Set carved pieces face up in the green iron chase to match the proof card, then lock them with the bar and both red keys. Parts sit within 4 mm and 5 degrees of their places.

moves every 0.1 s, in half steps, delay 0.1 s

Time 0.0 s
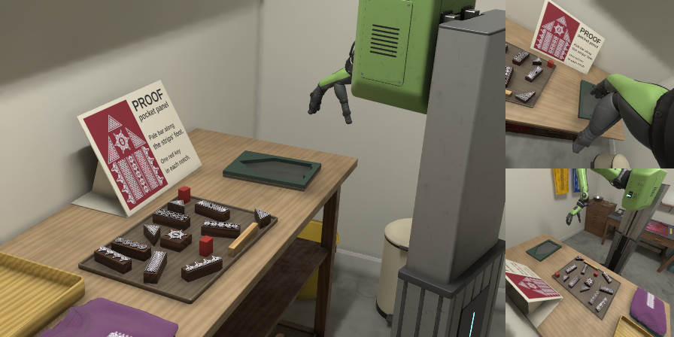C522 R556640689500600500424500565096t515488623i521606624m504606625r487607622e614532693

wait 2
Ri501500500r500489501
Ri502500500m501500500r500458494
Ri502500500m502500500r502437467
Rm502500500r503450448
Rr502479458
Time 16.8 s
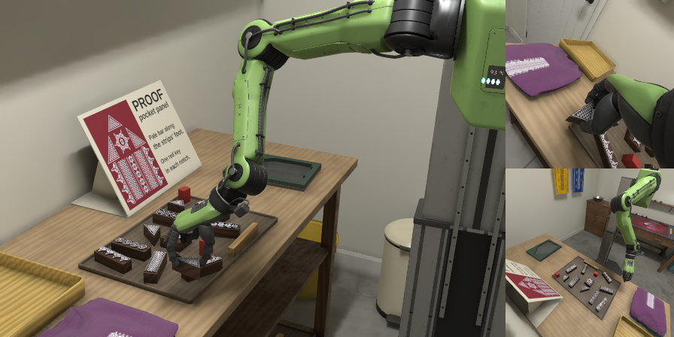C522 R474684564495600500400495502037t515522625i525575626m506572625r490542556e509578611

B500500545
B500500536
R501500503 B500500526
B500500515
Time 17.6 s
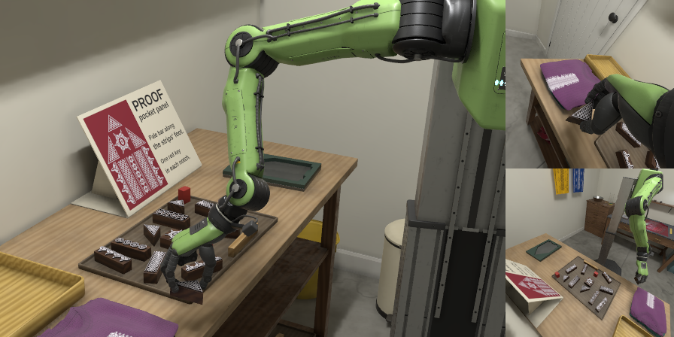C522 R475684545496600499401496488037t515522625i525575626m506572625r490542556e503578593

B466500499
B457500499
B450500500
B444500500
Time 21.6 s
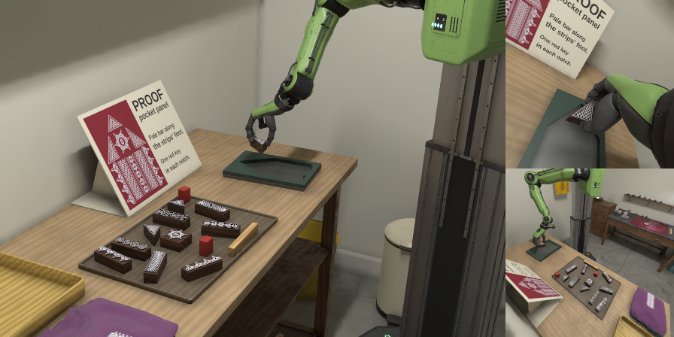C522 R512684753496600502415495552037t515522625i525575626m506572625r490542556e564578773

R501500498
hold
hold
hold
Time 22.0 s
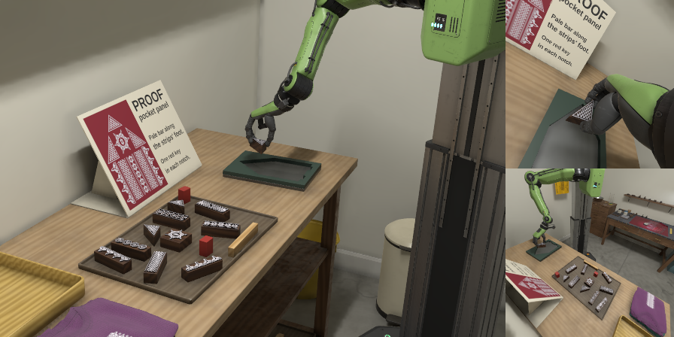C522 R512684752496600502414496552037t515522625i525575626m506572625r490542556e564578773

R502508494498500499500
R502518489496500500500
R502528485494500498500
R500536486494500498500
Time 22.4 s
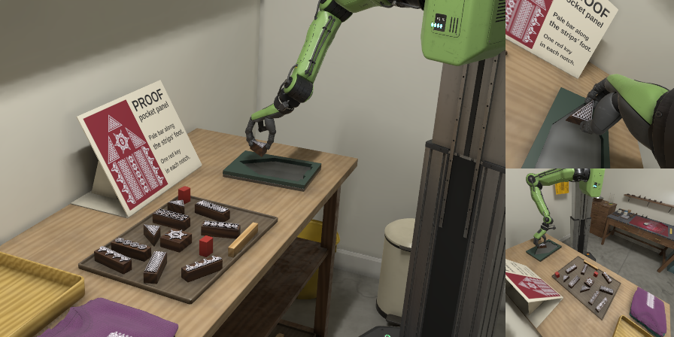C522 R512686751496600500414497552037t515522625i525575626m506572625r490542556e566581773

R499540490
R499542494497500498500
R497538498
R497534498499500497500
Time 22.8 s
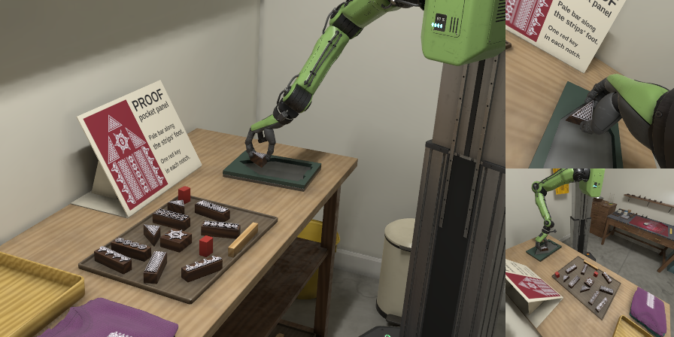C522 R512695749498600497414500552037t515522625i525575626m506572625r490542556e574593771

R498528499
R500522500
R498512499
R497506498
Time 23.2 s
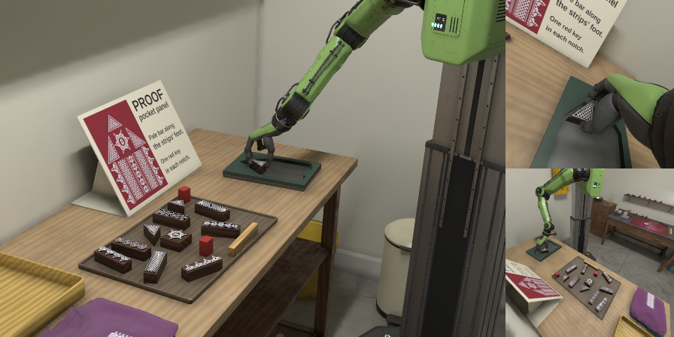C522 R512701749499600497414501552037t515522625i525575626m506572625r490542556e578600767

R495502497
R494502494
R493500496
R494500498
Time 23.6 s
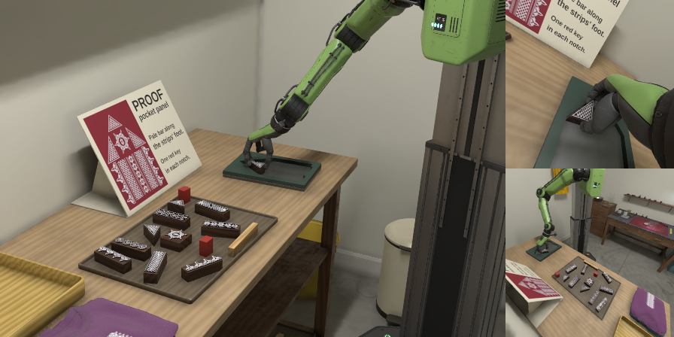C522 R511701748499600497414501552037t515522625i525575626m506572625r490542556e578602766

R494502501
hold
R500502500
hold
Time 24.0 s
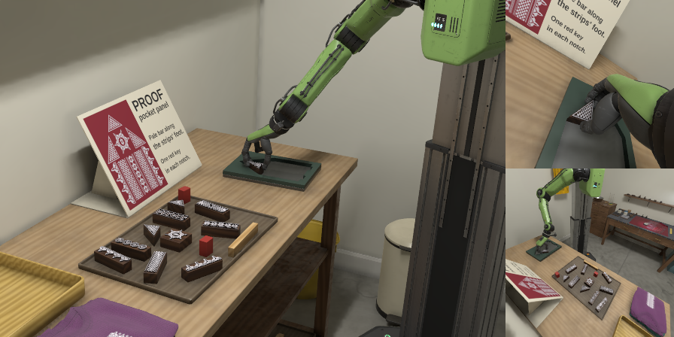C522 R510702748499600497414501552037t515522625i525575626m506572625r490542556e578603766

hold
Rt501509498r500501500
Rt501505499i498497499m500500499r500500502
Rt501496500i499503500m500506500r500499505
Rt500491500i499507500m500510501r500496507
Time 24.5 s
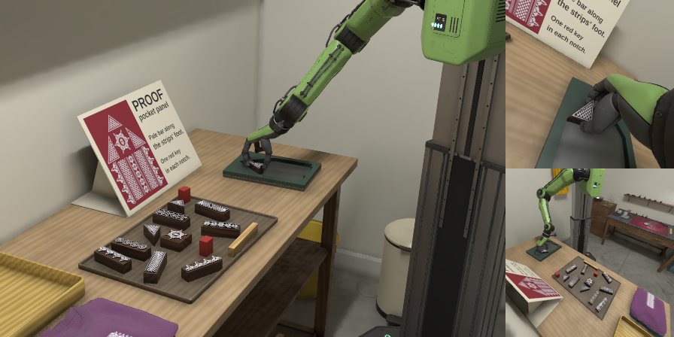C522 R510702748499600497414501552038t515521624i525576626m506573625r490542557e578603766

Rt500490500i499506500m501510501r500498507
Ri499505500m501507501r500500506
Rm501503500r500501503
Ri500501500m500500499
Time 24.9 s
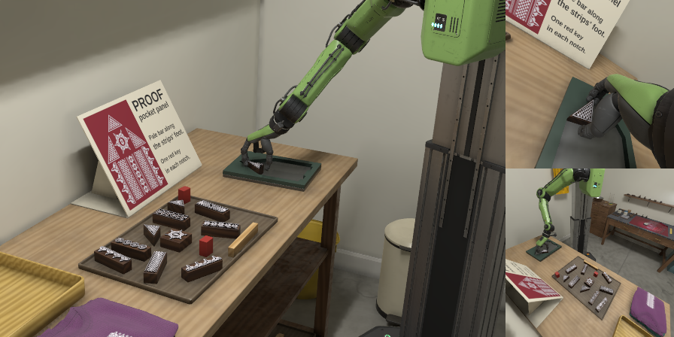C522 R510702748499600497414501552056t515512624i524583626m506583626r490540565e578603766

R500498500i500499500m500499500
R500490500m500499500
R500480500499500502500
R502468501501500503500
R500454500502500504500
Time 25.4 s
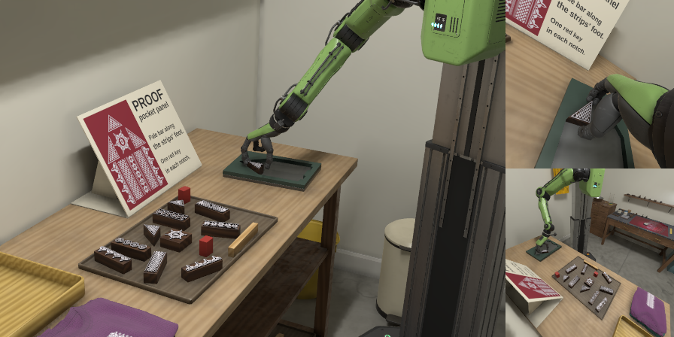C522 R510700748498600497414500552057t515511624i524582626m506583625r490540566e577601767

R498432496510494504500
R493420493517492503500t500504500i500496500m500496500
R485446493511512509500t500505500m500495500
R480484494498538515500t500505500i500495500m500495500
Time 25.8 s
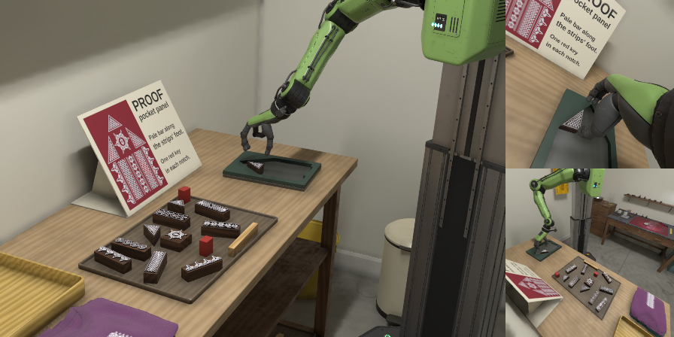C522 R509687748495600503413495549055t515512624i524581626m506582625r490540566e569587772

R474506486487554520500t500504500i500495500m500495500
R471512475484558521500t500504500m500496500
R471512470486560519500t500501500i500499500m500499500
R471510470488560516500t500505499i500497499m500497499r500500499
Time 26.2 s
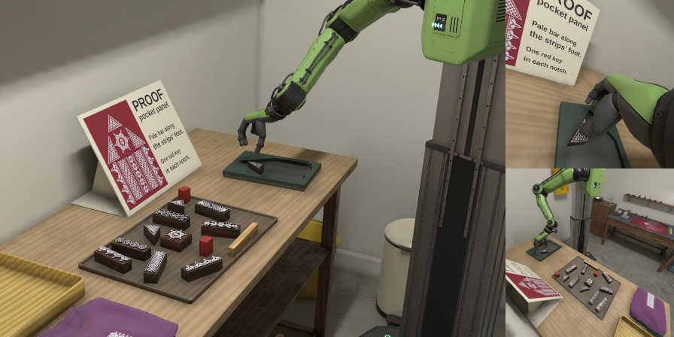C522 R504686745483599501435488575043t515517624i524575626m506575625r490540566e572598767

R473506471489560514500t500502500i500499500m500499500r500500501
R476504471490560512500t500503500i500497500m500498500r500500499
R478502467492560509500t500499500i500501500m500500501r500500501
R481502462494562506500t500499500
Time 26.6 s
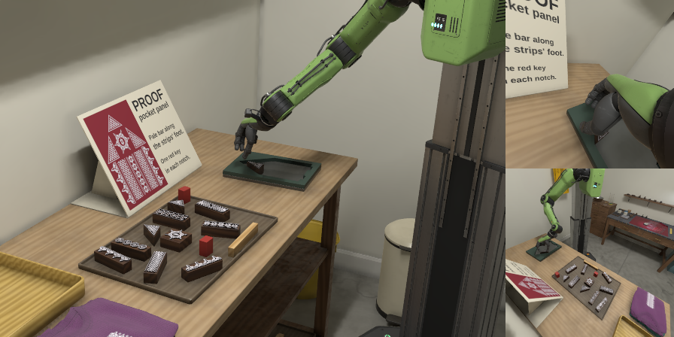C522 R498688739473596502474491596038t515521624i524573626m506574625r490540566e571613754

R484498457495562504500i500501500m500501500
R487494456497560501500
R491490459499554497500
R495488459500550496500
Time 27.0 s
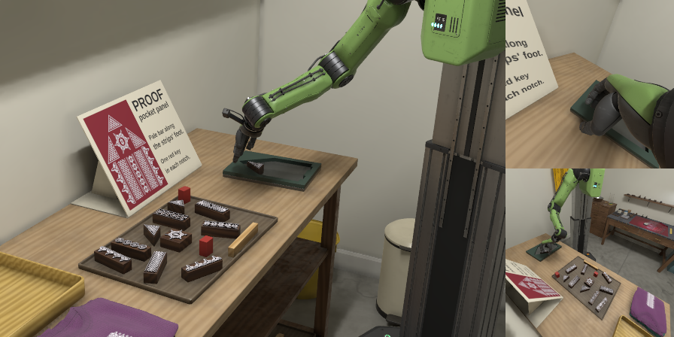C522 R494688730473596511519494598039t515520624i524574625m506574625r490540566e564622736

R498486466502540497500
R500488474502528497500
R501492487501514498500
R500496496
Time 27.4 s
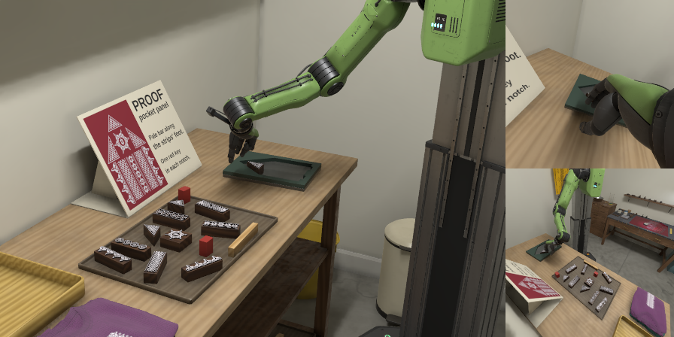C522 R494685723480596519546492588039t515520624i524574625m506574625r490540566e556624722

hold
hold
B500500504
B500500515
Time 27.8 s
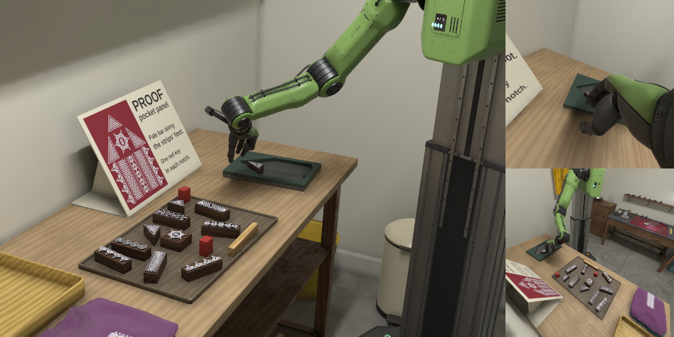C522 R494685723480596519548492587039t515520624i524574625m506574625r490540566e555624721

B500500532
R499500497 B500500548
R500500496 B500500561
B500500569
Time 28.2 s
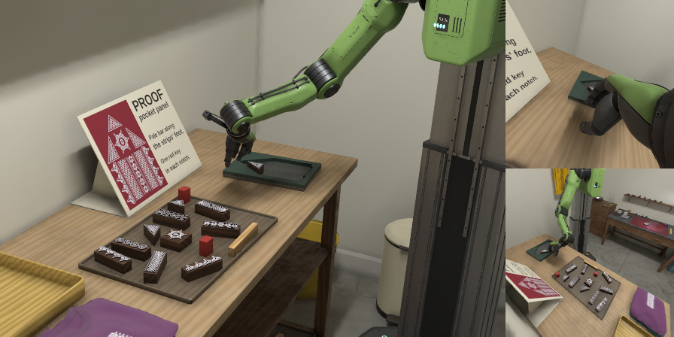C522 R491685711479596517541492591039t515520624i524574625m506574625r490540567e552624714

B500500571
B500500569
B500500563
B500500553
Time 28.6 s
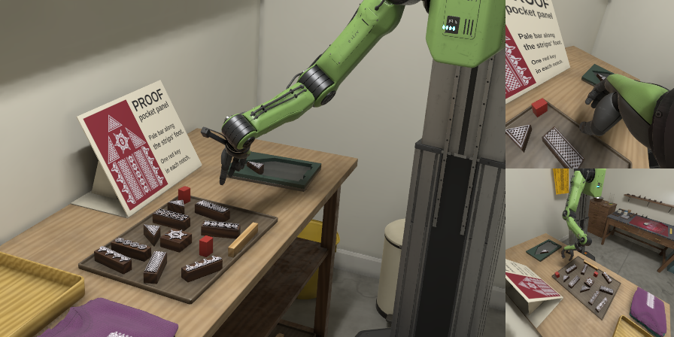C522 R488685680476596513522492597039t515520624i524574625m506574625r490540566e547624696

B500500540
B500500523
B503500505
R499500502 B511500489
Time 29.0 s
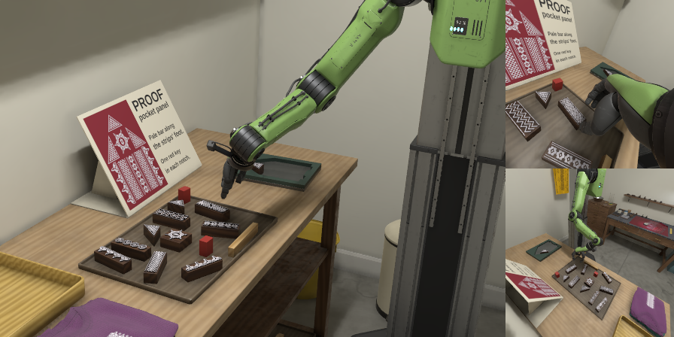C522 R489685661474596510510492599039t515520624i524574625m506574625r490540566e546624684

B524499475
R497502498 B537499462
B549498452
R498504496 B558497445
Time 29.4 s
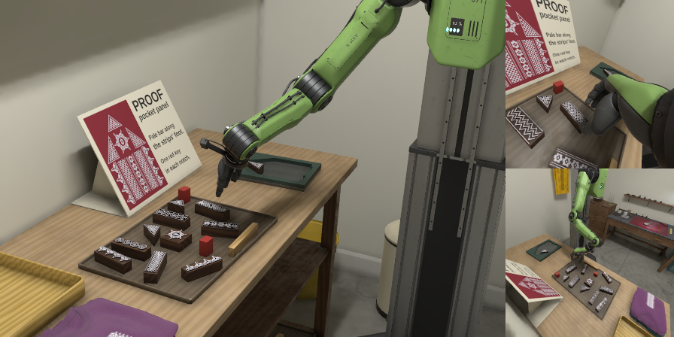C522 R484684664475596511516493598039t515520624i524574625m506574625r490540566e542624682

B563496438
B565496437
R499500502 B563496440
B558497445
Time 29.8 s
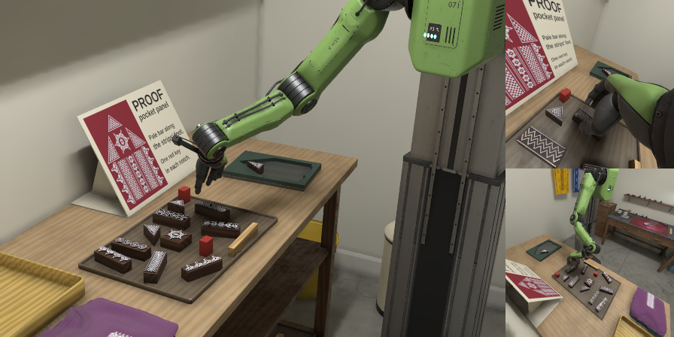C522 R471685669477596516532492594039t515520624i524574625m506574625r490540566e532624677

B550498452
B541498461
B528499473
R503498502 B514499487
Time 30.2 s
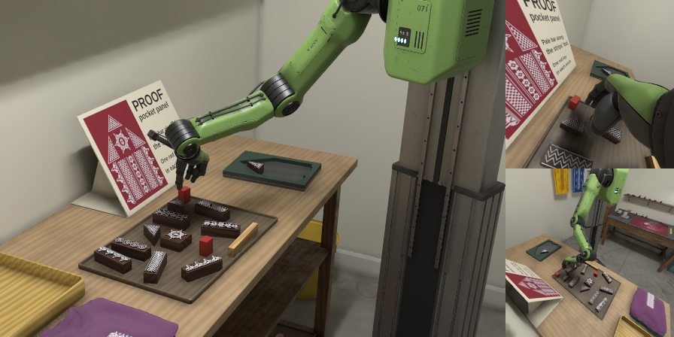C522 R461685674480596519546492589039t515520624i524574625m506574625r490540566e522624674

R504496500
R504496500
hold
hold
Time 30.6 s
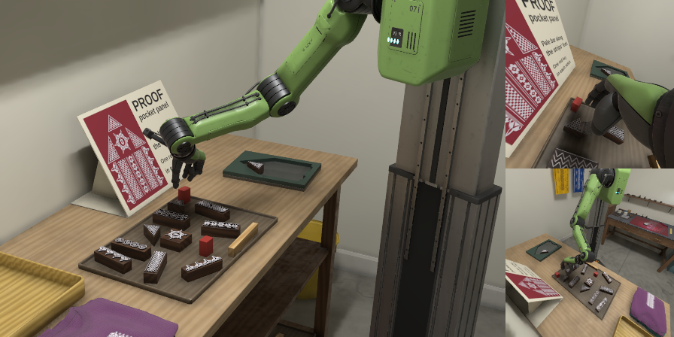C522 R459685675480596519548492588039t515520624i524574625m506574625r490540566e520624673

hold
R493518503497500501500 B500500500
R491536506496502500500
R490548508493502500500
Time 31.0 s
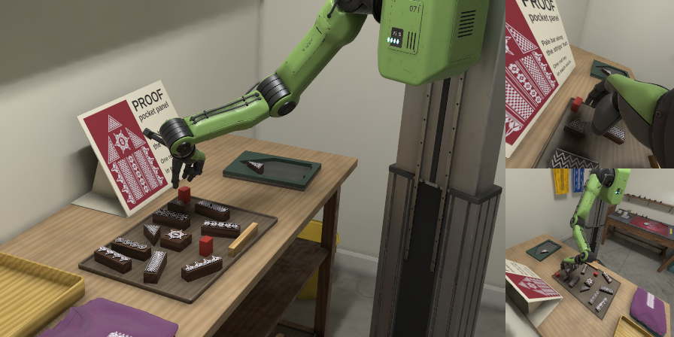C522 R459686675480596519548493588039t515520624i524574625m506574625r490540566e520624673

R490550505493500500500
R493542503494500501500
R497530501494500501500
R501516498497500501500
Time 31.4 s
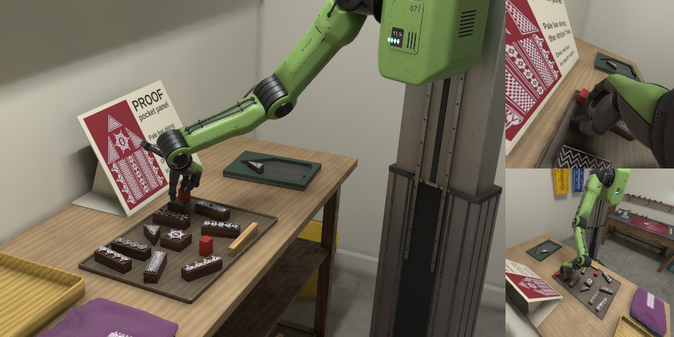C522 R457696676481597515548496587039t515520624i524574625m506574625r490540567e518624669

hold
hold
hold
R500504500
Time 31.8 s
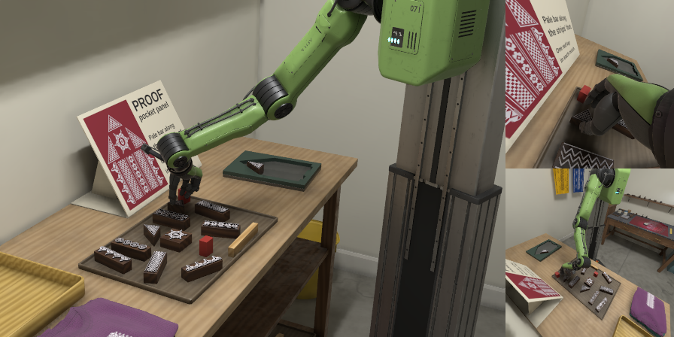C522 R457698676480597513548498587039t515520624i524574625m506574625r490540567e518624668

R500510500
R500516500497500501500
R502520501
R502518501497500501500
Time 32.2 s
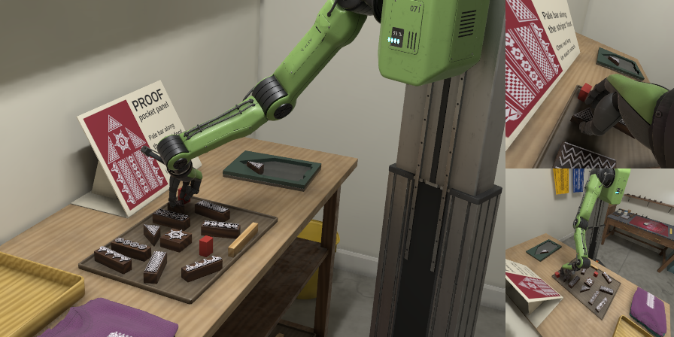C522 R457700676480597512548499587039t515520624i524574625m506574625r490540567e518624667

R500514500t500504500i500496500m500496500
R500508500498500499500t500511500i500488500m500488500
Rt500511500m500488500
Rt500503499i500498499m500498499r500500499
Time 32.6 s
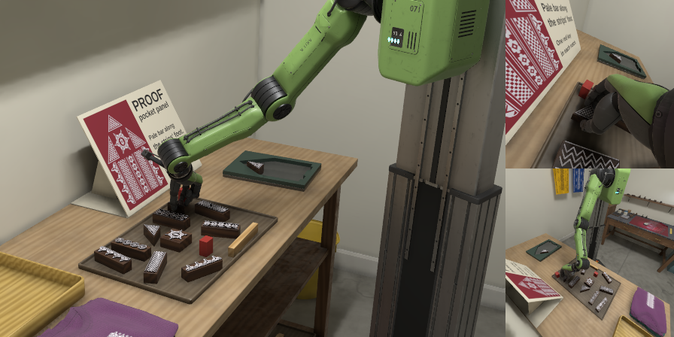C522 R457703676481597511548500588027t515525624i524567626m506567626r490540567e517624665

Rt501506498i499500499m500500498r500500497
Rt501509498i499499499m500499498
Ri499496499m500496499r500500497
Ri499495499r500500497
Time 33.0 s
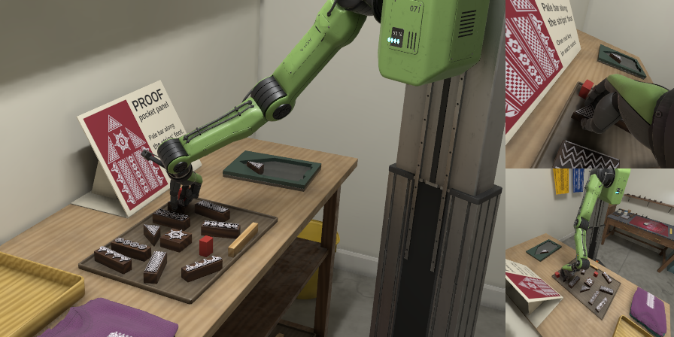C522 R457703676481597511548500588025t515527624i524568625m506568625r490540564e517624665

R500498500i499494499r500500497
R500490500502500501500r500500497
R500480500r500501497
R500468500504500500500
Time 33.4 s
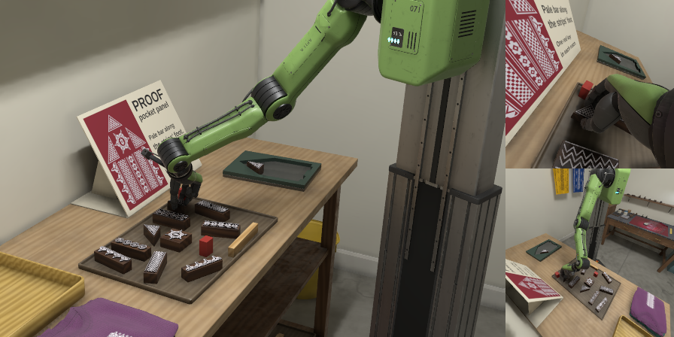C522 R457702676480597512548499588025t515527624i524567625m506567625r490540560e517624666

R501456498507500500500t500508498i500496499r500501497
R498434499509504496500
R493420500510504495500
R485444509504484500500i499496499r500501499
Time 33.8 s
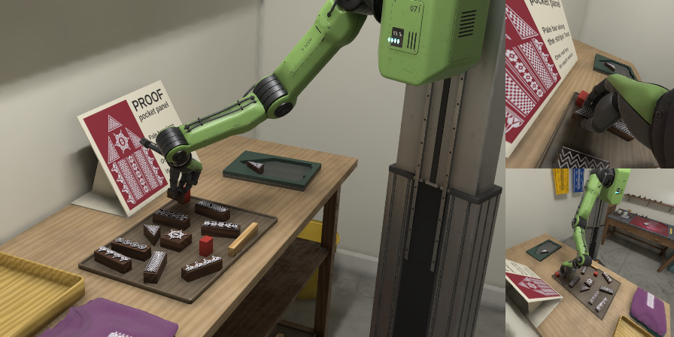C522 R457691676482597517550494587025t515527624i524567625m506567625r490542557e518623669

R486482519498460506500
R492504528495444508500
R496506526496438507500
R501504522498438503500
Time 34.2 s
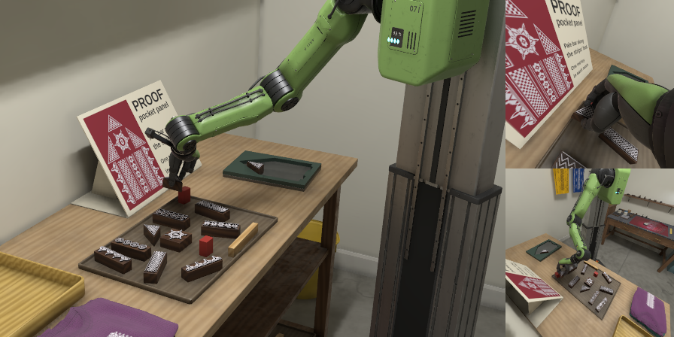C522 R454686680474596510523496597025t515527624i524567625m506567625r490543556e523622680

R504502517501438503500
R510500514502438501500
R514498511503438499500
R518498509504440498500
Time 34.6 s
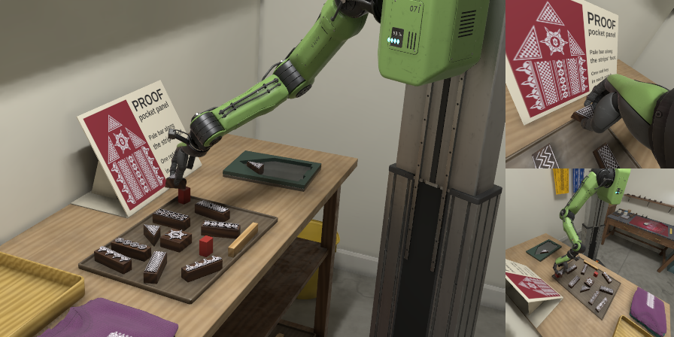C522 R455687683471596498478495597025t515527624i524567625m506567625r490543556e531618697

R521496508505440496500
R523494505507440493500
R526494504508440491500
R527494503508442491500
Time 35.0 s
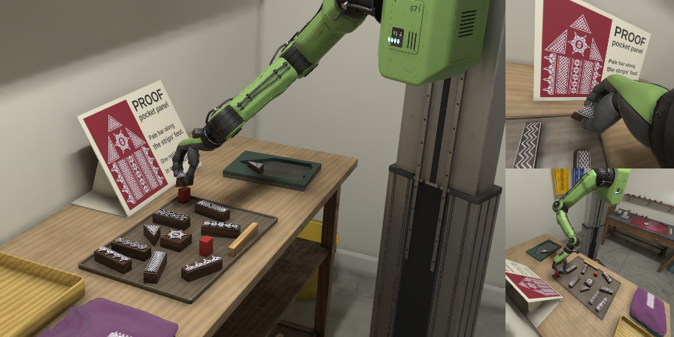C522 R459686684478597491438493578025t515527624i524567625m506567625r490543556e536608711

R528494501508444491500
R527494498508448491500
R527496495506452490500
R524496496505462492500
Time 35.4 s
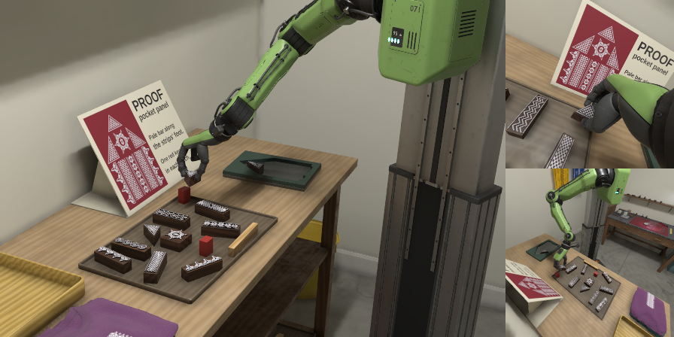C522 R465684684488599490412495548025t515527624i524567625m506567625r490543556e534595719

R518498497504474493500
R510498499502486497500
hold
hold
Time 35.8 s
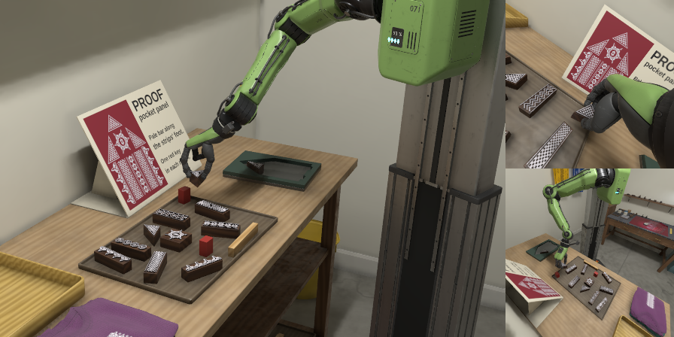C522 R468684684494599491405497532025t515527624i524567625m506567625r490543556e532588722

R503500499
B500500501
B497500507
R500500500 B490500518
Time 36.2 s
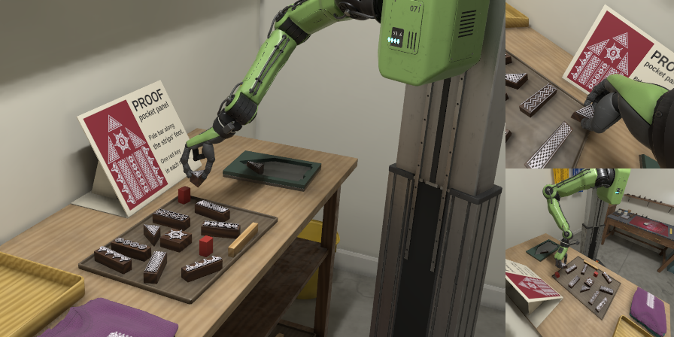C522 R468684684494599491405497532025t515527624i524567625m506567625r490543556e532588722

B483500531
R502498501 B477499543
R503498499 B471499554
B465498564
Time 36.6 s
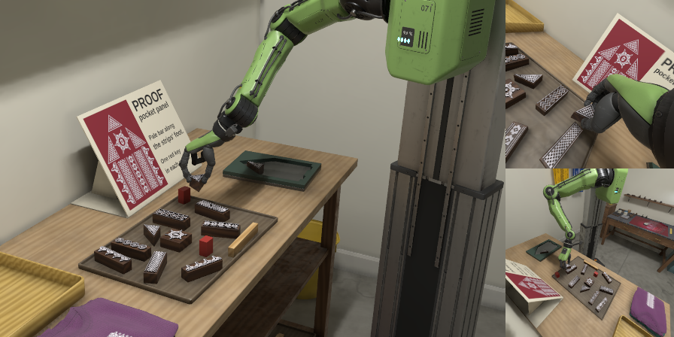C522 R469684675495599490403497522025t515527624i524567625m506567625r490543556e529588720

B462498571
R500498500 B460497576
B458497578
R499500497500498500500 B457497580
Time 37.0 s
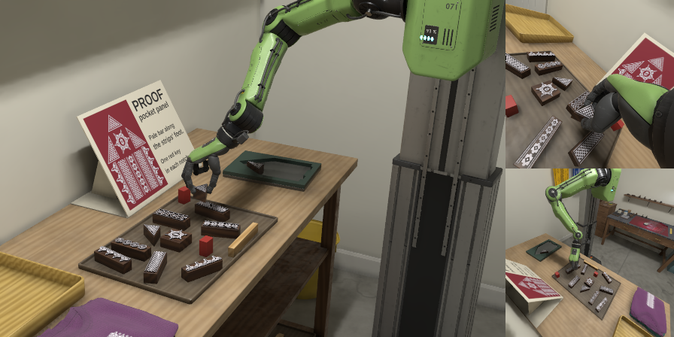C522 R474684657497599490400497502025t515527624i524567625m506567625r490543556e523588714

B458497577
R500500500 B460497574
B464498567
B469498558
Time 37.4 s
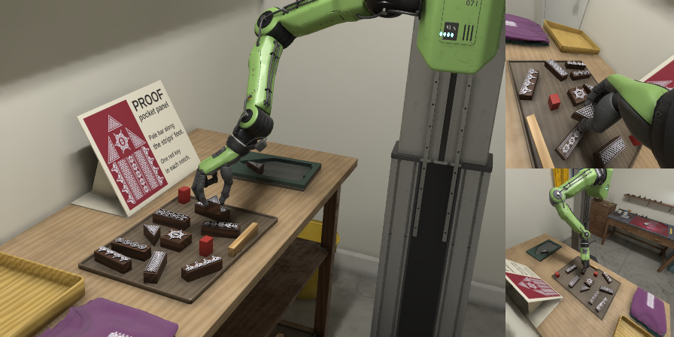C522 R483684640500599489402497479025t515527624i524567625m506567625r490543556e518588707

B474498549
R500500500t502507499i499495499r500501500 B480499538
R499500502 B486499524
B493499511
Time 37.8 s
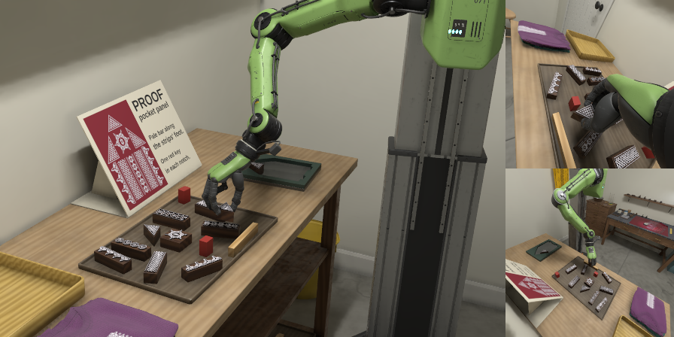C522 R490684632501599489406497466025t515527624i524566625m506567625r490543556e516588701

R499500502500502500500 B495499497
B490500483
R500500500t500508498m500497499 B479500468
R500498507 B469501453
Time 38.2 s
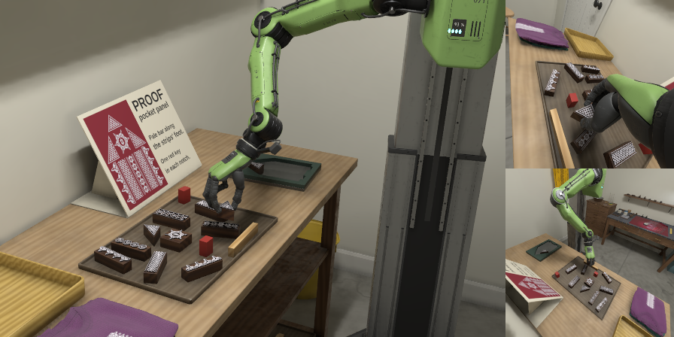C522 R489684637501599490405498468025t516527624i524566625m506567625r490543556e516588704

B462502439
B456503429
R499498502 B451503424
B449503422
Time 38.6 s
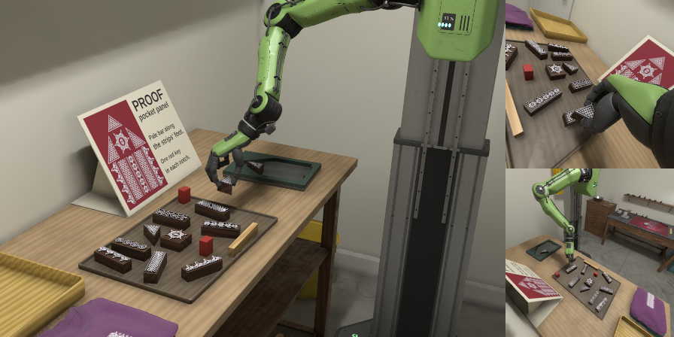C522 R488684679499599489401498485024t516527624i524566626m506567625r490543556e525588737

B450504422
B452504424
B456503432
B462502443
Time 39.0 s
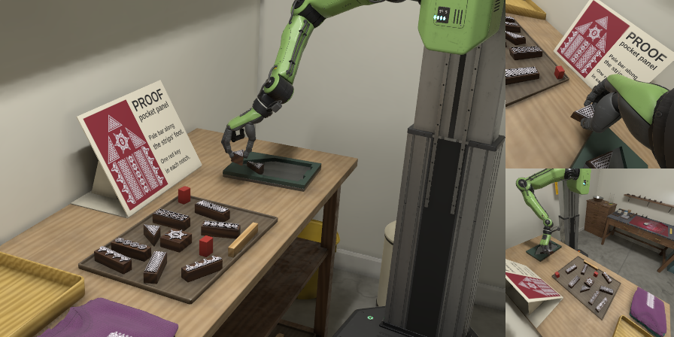C522 R497684730497599490400498507024t516527624i524566626m506567625r490543556e546587778

B469502454
R500500493 B478501467
B489501483
R498500492
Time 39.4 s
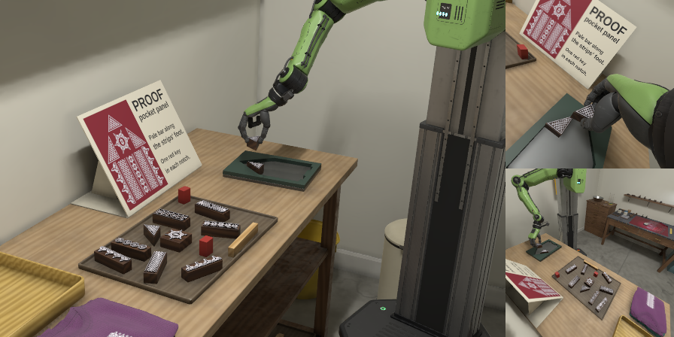C522 R508684757495599490402497519024t516527624i524566626m506567625r490543556e564587802

hold
R499502494503500499500
hold
R504498505500500500500
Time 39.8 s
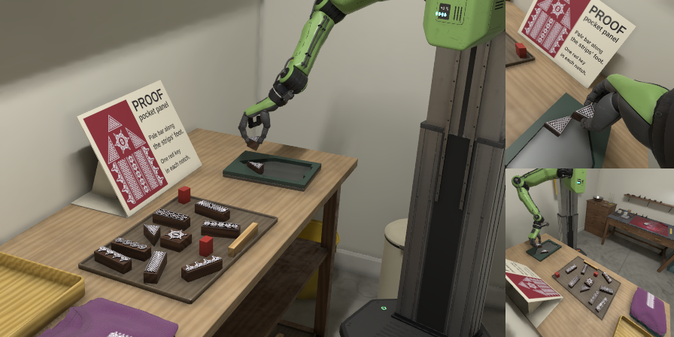C522 R507684756495599491402497519024t516527624i524566626m506567625r490543556e565588803

hold
hold
R498502499t499508498 B500500500
R493508507497506501500
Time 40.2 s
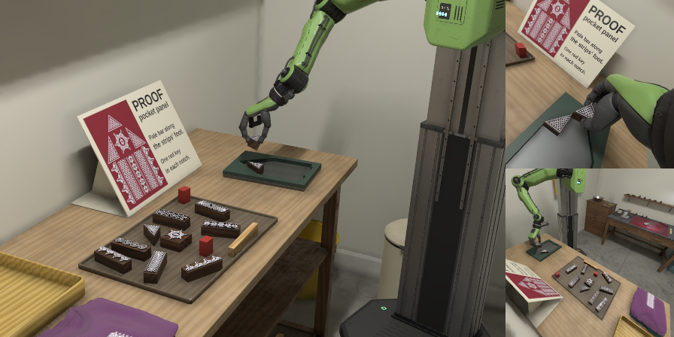C522 R508684757495599491402497519024t516527624i524566626m506567625r490543556e565588803

R488516516494514501500
R482526524492520502500
R480536525492520502500
R482542517494516501500
